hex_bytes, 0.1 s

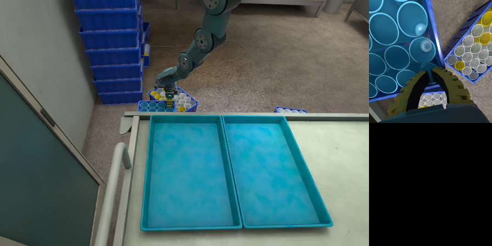R -49 996 1019, 0 100 0, -5 0 100, 9. Base. Camera 1299, 4 76 65, 100 -5 0

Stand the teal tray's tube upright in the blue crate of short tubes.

7FE80080D800800800E29800800800
